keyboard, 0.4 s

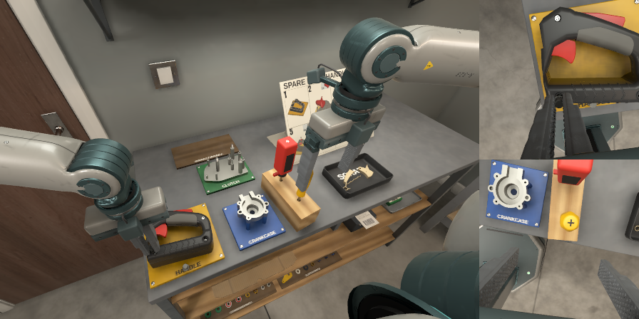R 186 364 326, 0 100 1, 90 -1 44, 110. L -203 494 222, 0 100 0, 92 0 38, 11. Base. Head -24 44. Camera 596, 0 70 72, 100 0 0

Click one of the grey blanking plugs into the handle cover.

R> s1 L> x11
